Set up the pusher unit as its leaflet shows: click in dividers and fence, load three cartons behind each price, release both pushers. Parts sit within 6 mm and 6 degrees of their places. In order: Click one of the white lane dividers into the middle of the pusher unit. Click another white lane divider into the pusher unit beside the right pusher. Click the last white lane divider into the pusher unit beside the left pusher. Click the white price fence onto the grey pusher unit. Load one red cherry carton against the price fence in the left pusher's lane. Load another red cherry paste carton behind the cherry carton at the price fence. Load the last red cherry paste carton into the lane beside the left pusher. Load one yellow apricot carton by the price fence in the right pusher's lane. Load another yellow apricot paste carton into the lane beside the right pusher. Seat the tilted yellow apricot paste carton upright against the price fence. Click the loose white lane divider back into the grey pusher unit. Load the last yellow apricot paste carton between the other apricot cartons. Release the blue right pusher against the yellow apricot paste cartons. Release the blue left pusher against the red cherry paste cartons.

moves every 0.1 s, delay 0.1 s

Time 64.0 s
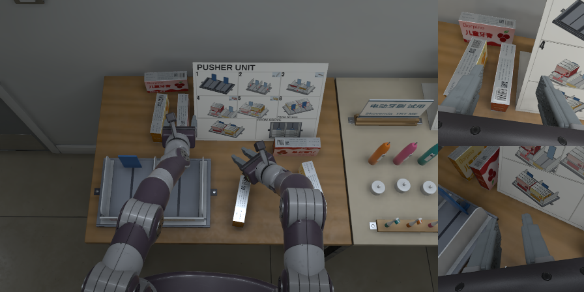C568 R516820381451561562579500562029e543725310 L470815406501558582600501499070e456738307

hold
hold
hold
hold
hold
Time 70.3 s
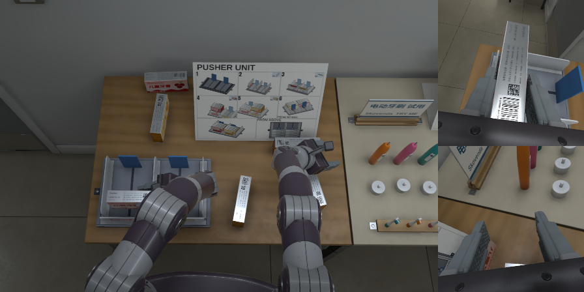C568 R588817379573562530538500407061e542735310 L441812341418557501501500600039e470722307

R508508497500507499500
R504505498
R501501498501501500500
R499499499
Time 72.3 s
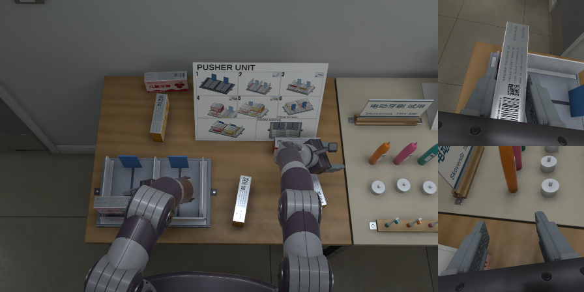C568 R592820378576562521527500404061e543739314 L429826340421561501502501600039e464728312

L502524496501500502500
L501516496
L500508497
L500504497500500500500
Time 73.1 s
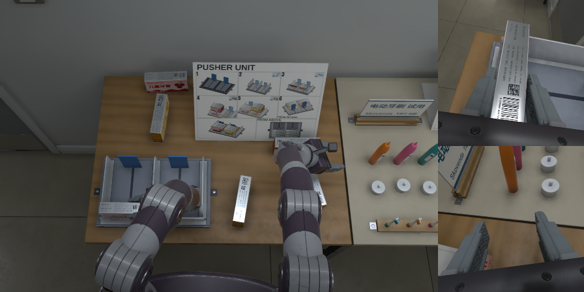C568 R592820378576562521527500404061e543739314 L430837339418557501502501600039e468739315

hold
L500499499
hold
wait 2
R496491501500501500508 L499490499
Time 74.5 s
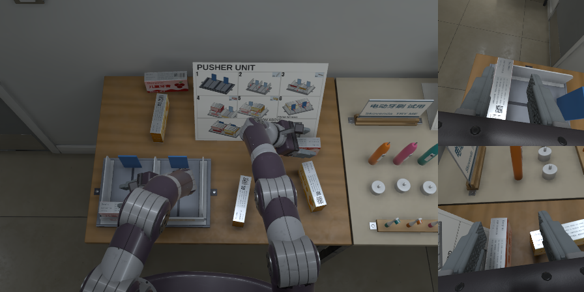C568 R568814388580559509511500401069e530745324 L428809342421561499500501600045e460717306

R464500515500507499500 L476487535501491488500
R474500511500505499500 L474496539502491487500
R483500507501503499500 L474500541503491486500
R492499503 L474501540504490486500
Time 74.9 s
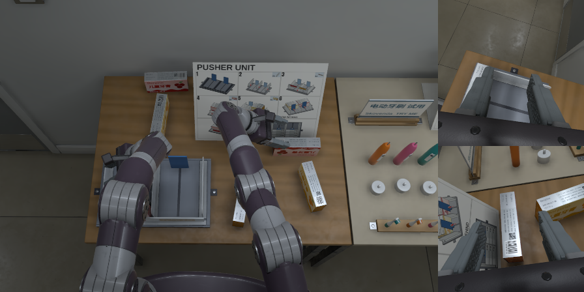C568 R552814395582558500500499400069e520759332 L418802357434575490486501599045e451713311

L474501539504490487500
L477500536504492488500
L481501531504493490500
L486501524504495493500
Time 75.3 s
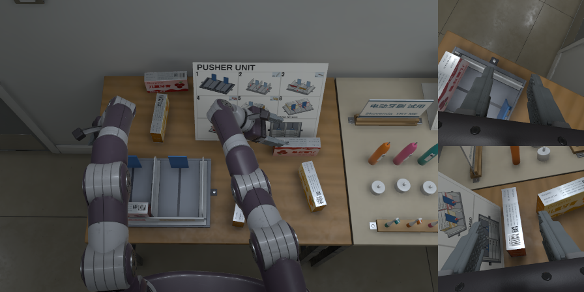C568 R549814396582557500499500400069e519761332 L407803375453587485472502596045e440719323

L490500516503497495500
L495499507
L500499501
L501499499501500500500
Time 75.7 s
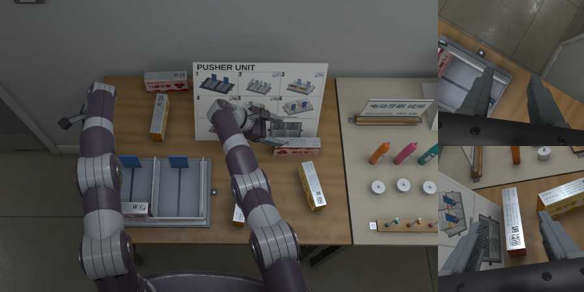C568 R549814396582557500499500400069e519761332 L402804383462591485466501594045e435724328

hold
hold
hold
L502499499
R502499498
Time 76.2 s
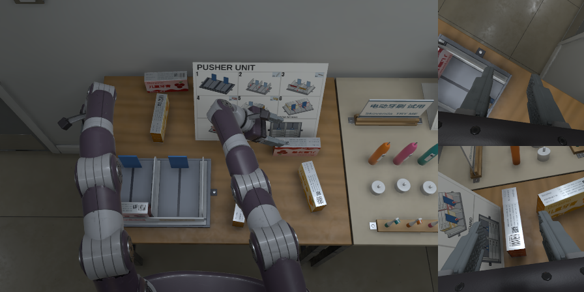C568 R549814396582557500499500400069e519761332 L402804383462591486466500594045e435724328

hold
hold
hold
R511506499500500500496
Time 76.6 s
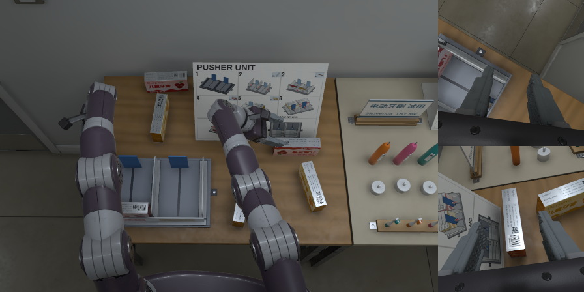C568 R550814396582557500499500400069e519761332 L402804383462591486466500594045e435724328

R521515499
R528521499500501500496
R532524500
R531527501500500501496
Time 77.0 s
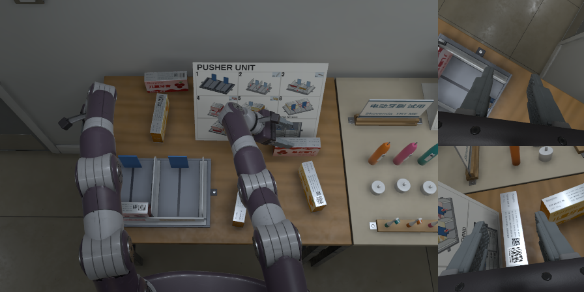C568 R559821396582557498498500400061e523764333 L402804383462591486466500594045e435724328

R529528500
R522526499e511516505
R515522499501500500500
R508516499
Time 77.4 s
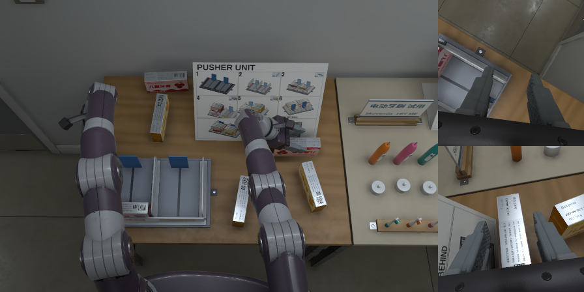C568 R570834397582558498498500400057e530772335 L403804383462591486466500594045e435724328

R505510499
R503506498
hold
hold
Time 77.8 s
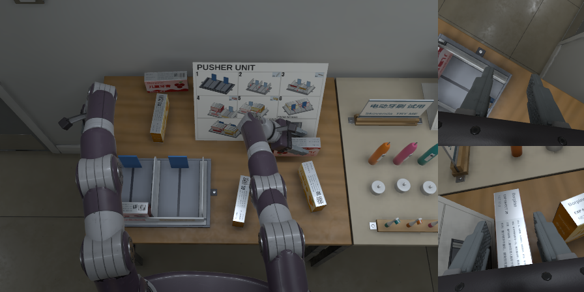C568 R572838397582557498498500400057e531776335 L402804383462591486466500594045e435724328

hold
hold
R500499498500500500496
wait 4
R501499499500500500496
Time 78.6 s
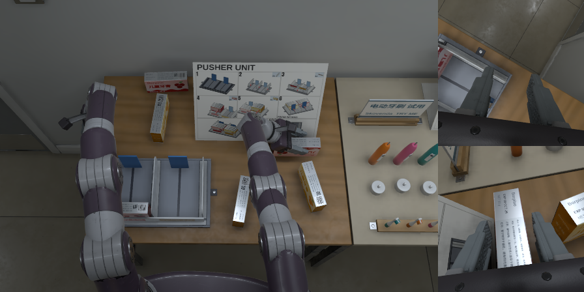C568 R572838397582557498498500400053e531776335 L402804383462591486466500594045e435724328

hold
R501499498500500500496
hold
R500498498500500500496
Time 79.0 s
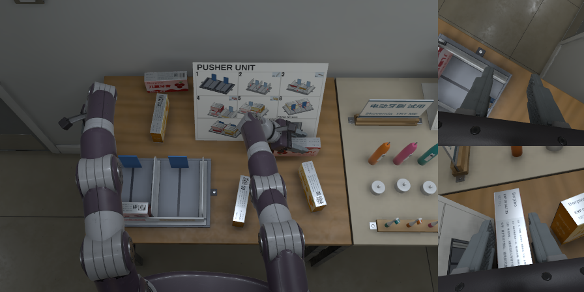C568 R572838397582557498498500400045e531776335 L402804383462591486466500594045e435724328

hold
R501499499500500500496
hold
R501499498501500500496
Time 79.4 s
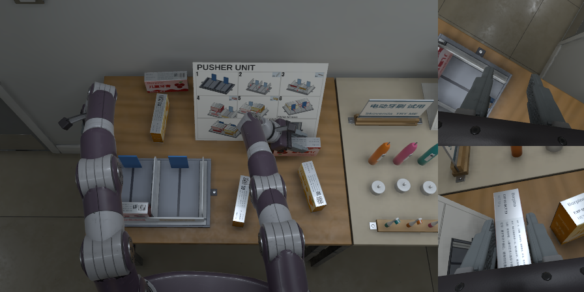C568 R572838397582557498498500400040e531776335 L402804383462591486466500594045e435724328

hold
R500499499500500500496
R500498499
R501490498500500500505
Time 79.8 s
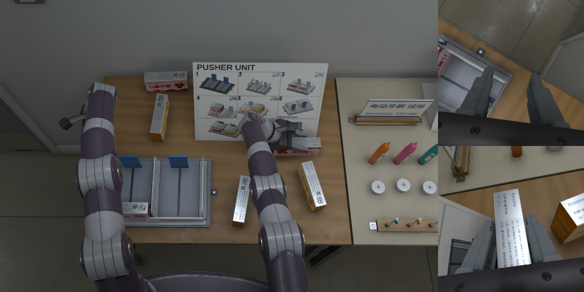C568 R572838397582557498498500400039e531776335 L402804383462591486466500594045e435724328

R501479498
R499468498500499500500
R497459498500498500500
R492452496500495500500
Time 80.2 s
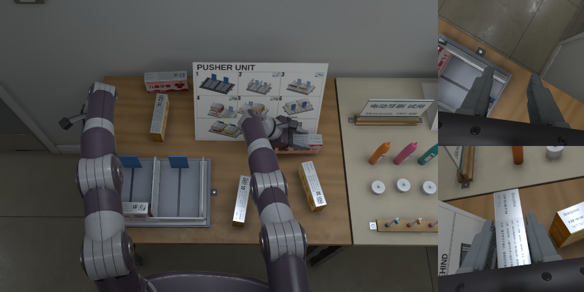C568 R572830397582557500499500400039e531768335 L402804383462591486466501594045e435724328

R486451495500491500500
R479457494499486500500
R475465493499483500500
R474475492500482501500
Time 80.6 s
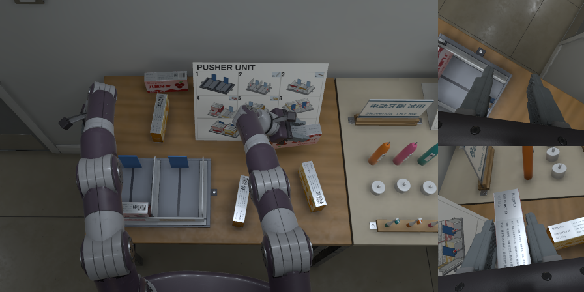C568 R566810396581557512514500401039e528746328 L402804383462591486466501594045e435724328

R473482492500482501500
R473487493499482500500
R473490494499482500500
R472493493500482500500
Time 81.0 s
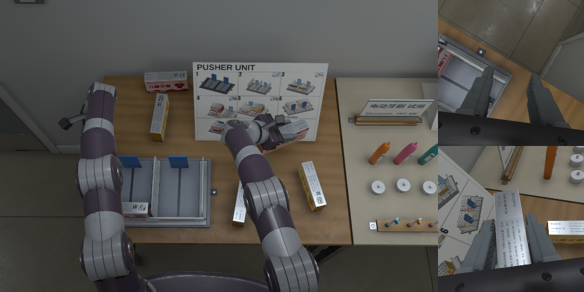C568 R553801393575557534541500409039e524732316 L402804383462591486466501594045e435724328

R472495492500482500500
R472497492500481501500
R472499493500481501500
R472499493499482500500
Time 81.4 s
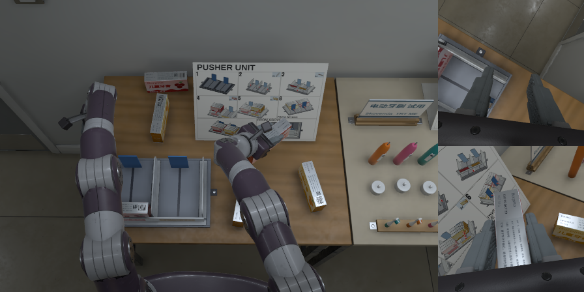C568 R540799390562557554565500424039e523725306 L402804383462591486466501594045e435724328

R472499493500482500500
R472499492500481501500
R472499491500481501500
R471499491500481501500
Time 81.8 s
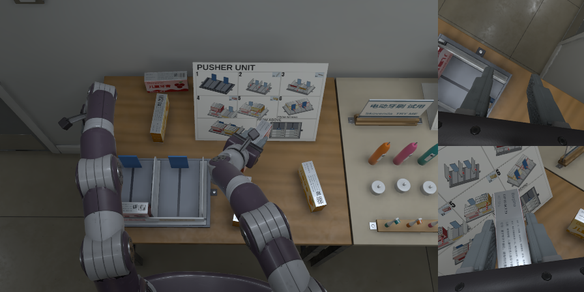C568 R527799387544557569584500446039e522722298 L402804383462591486466501594045e435725328

R471500492499481500500
R471500492498482501500
R471500491498482502500e502493491
R472500490495482502500e501488497 Le500499501
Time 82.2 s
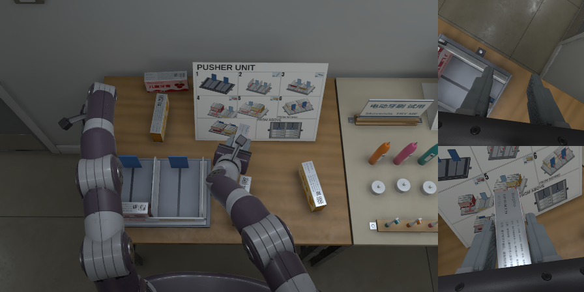C568 R514799384523558578596500472039e523720292 L402804383462591486466501594045e435725328

R474500490492483501500
R474501490491484501500
R474500490491483501500
R474500490491483500500 L501498499
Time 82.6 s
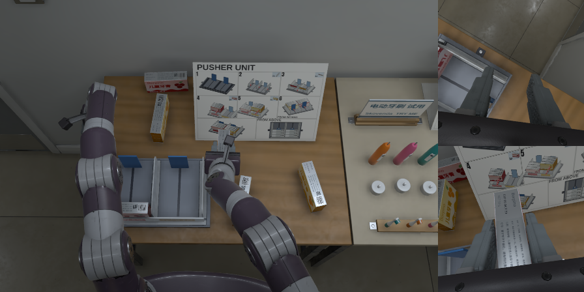C568 R502800379502566575600500497039e523715291 L402804383462591486466500594045e435724328

R474500489492483500500
R473499489494482500500
R472499489495482500500
R472499489496482499500
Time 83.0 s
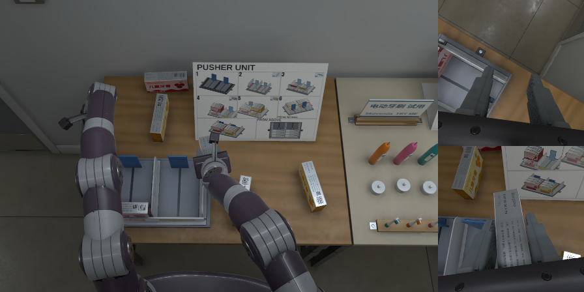C568 R489801375484574565597500524039e522710293 L402804383462591486466500594045e435724328

R472499489497481500500
R472499489499481501500
R472498489501481501500
R472497489503482503500
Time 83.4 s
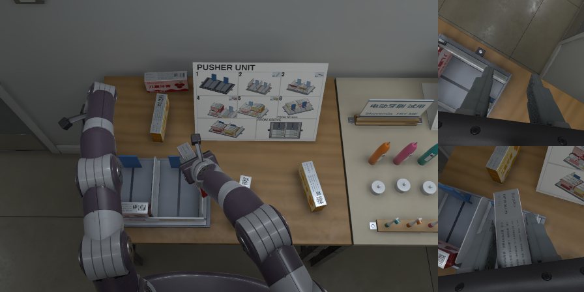C568 R477801370469577555587500550039e520709295 L402804383462591486466500594045e435724328

R472497490505482505500
R473497490506482506500
R474497490506483506500
R475497490506484508500e503520497
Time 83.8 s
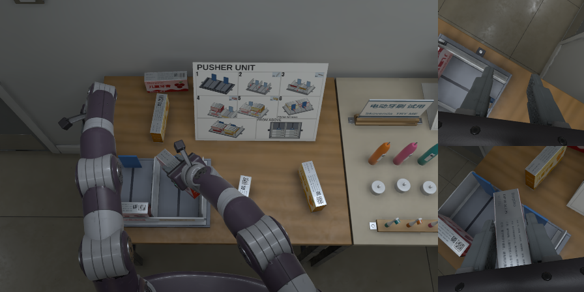C568 R464801366451572548570500572039e521717290 L402804383462591486466500594045e435724328

R475497490506484509500
R475496491506484509500e499515505
R475497490504483508500e494509512
R474500488503482506500e490508516
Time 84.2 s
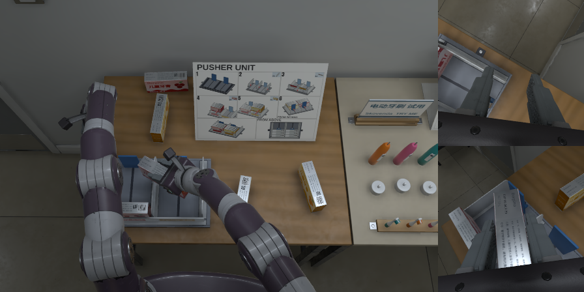C568 R452800361432562539550500587039e521725290 L402803383462591486466500594045e435725328

R473502487501482504500
R473504487500482502500
R474507487500482501500
R477510488501483501500
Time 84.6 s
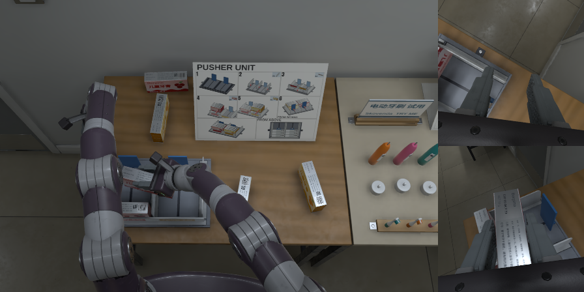C568 R440802356421558520524500597039e516728297 L402804383462591486466500594045e435724328

R481512489501486501500
R487514492500490501500
R493515496500494501500
R498509499
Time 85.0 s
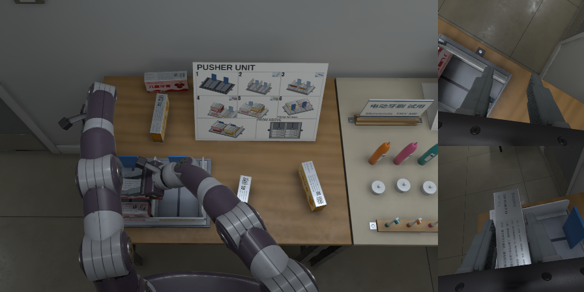C568 R431808351418558502503500600039e510735303 L402804383462591486466500594045e435724328

hold
hold
hold
R488502506500500499500
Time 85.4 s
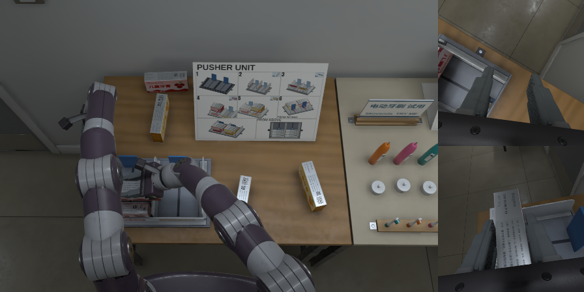C568 R430811351418557501501500600039e509737304 L402804383462591486466500594045e435724328

R477504513501500497500
R478504512
R484504509501501498500
R492511504501501498500
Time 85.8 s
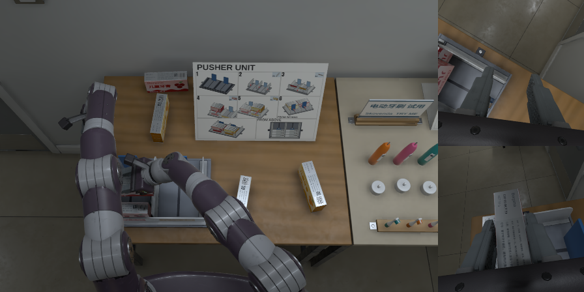C568 R423812356420560501501500600039e504741308 L402804383462591486466500594045e435724328

R497517500500501498500
R499517499500500497500
R499513500
R499509499
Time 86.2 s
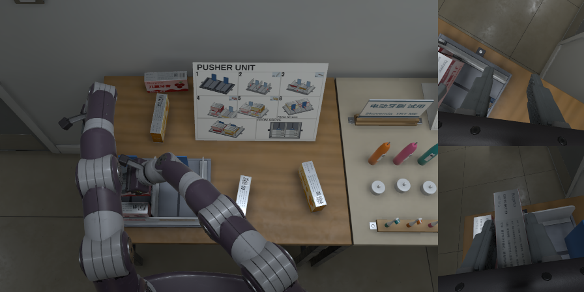C568 R420819357422563501501500600039e501745310 L403804383462591486466500594045e436724328

R499508499
R501514499500501503500
R504521499500501505500
R505524499501500505500
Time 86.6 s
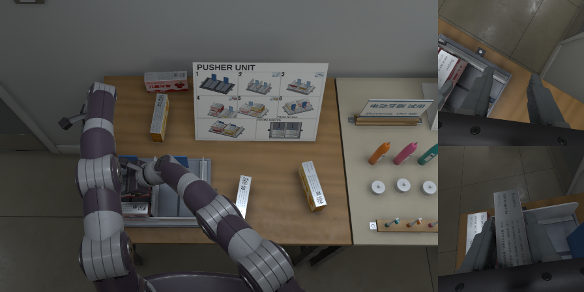C568 R419825357422562501501500600039e500750311 L402804383462591486466500594045e435724328

R505522499501500503500
R503515499
R502509499
hold
